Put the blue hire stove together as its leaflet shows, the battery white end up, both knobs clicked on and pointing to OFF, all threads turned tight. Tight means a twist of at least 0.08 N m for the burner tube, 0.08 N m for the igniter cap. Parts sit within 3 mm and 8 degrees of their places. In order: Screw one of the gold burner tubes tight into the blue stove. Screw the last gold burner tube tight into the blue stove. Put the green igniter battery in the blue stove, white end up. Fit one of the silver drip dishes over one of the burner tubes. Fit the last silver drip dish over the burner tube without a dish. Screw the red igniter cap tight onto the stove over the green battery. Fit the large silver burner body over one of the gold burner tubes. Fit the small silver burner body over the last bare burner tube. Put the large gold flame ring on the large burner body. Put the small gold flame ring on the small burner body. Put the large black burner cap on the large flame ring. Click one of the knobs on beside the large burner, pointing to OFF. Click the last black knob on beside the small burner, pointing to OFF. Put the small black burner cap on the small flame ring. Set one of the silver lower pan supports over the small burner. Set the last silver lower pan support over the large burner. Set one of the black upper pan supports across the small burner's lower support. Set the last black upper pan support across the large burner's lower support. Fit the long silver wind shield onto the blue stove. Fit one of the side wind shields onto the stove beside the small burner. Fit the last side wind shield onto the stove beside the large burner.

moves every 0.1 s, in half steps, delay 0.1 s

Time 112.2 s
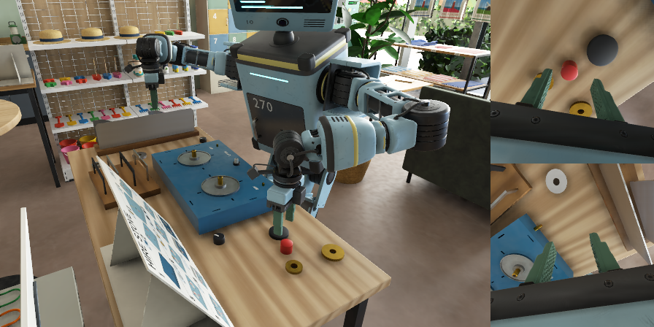C528 R415604571500600500479500598050e426567646 L529638422500600501552500586057e604570429

L500520500
L501504502500498500500
hold
L500500500
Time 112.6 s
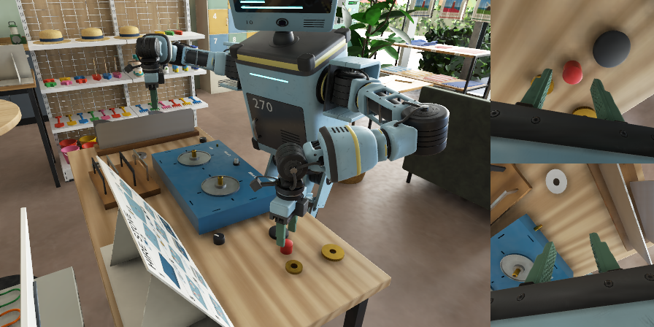C528 R415603571500600500479500598050e426567646 L530642422500600500551500586057e604571430

L500510500
L502526499
L504536498
L502536499
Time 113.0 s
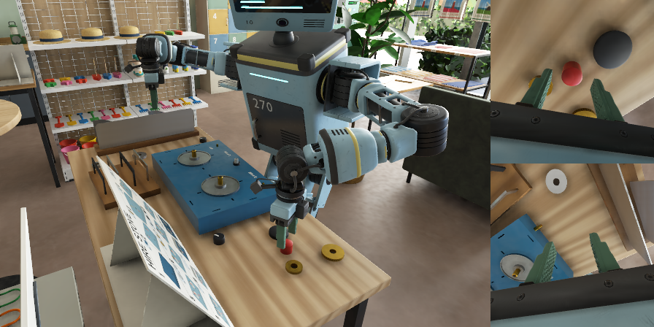C528 R415603571500600500479500598050e426567646 L530646422500600500551500586057e604573429

L500528500
hold
hold
L500498500500500500460
